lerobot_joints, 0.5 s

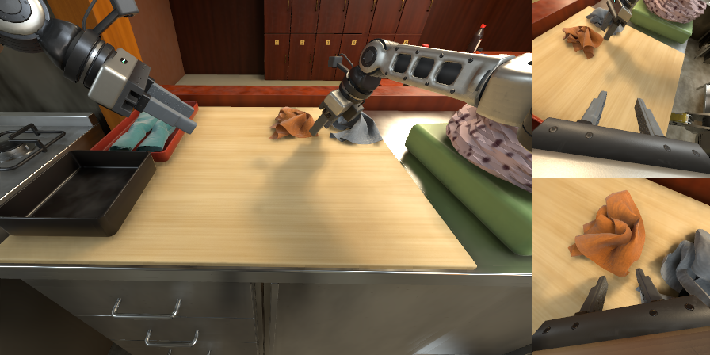R joints 99 22 -104 48 115 -60 -24, 675 -148 34, 36 35 -87, 69 -72 -1, 50. L joints 108 58 -93 102 126 -58 -33, 479 134 152, 22 -70 -68, -95 -30 0, 50. Torso joints 375. Base. Head 0 40. Camera 125 0 316, 77 0 -64, 0 -100 0
{"right_j1.pos": 98.5, "right_j2.pos": 22.5, "right_j3.pos": -104.4, "right_j4.pos": 47.5, "right_j5.pos": 115.1, "right_j6.pos": -59.5, "right_j7.pos": -23.5, "right_grip.pos": 45, "left_j1.pos": 108.2, "left_j2.pos": 57.9, "left_j3.pos": -93.3, "left_j4.pos": 101.5, "left_j5.pos": 125.7, "left_j6.pos": -58.5, "left_j7.pos": -32.9, "left_grip.pos": 45, "t1.pos": 375.2, "forward.pos": 0.0, "left.pos": 0.0, "turn_left.pos": 0.0, "pan.pos": 0.0, "tilt.pos": 39.9}

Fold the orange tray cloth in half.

{"right_j1.pos": 95.6, "right_j2.pos": 19.4, "right_j3.pos": -103.7, "right_j4.pos": 42.6, "right_j5.pos": 114.8, "right_j6.pos": -58.6, "right_j7.pos": -25.1, "right_grip.pos": 45, "left_j1.pos": 105.2, "left_j2.pos": 59.2, "left_j3.pos": -91.1, "left_j4.pos": 101.1, "left_j5.pos": 130.0, "left_j6.pos": -59.2, "left_j7.pos": -39.7, "left_grip.pos": 45, "t1.pos": 375.2, "forward.pos": -0.1, "left.pos": 0.0, "turn_left.pos": 0.0, "pan.pos": 0.0, "tilt.pos": 39.9}
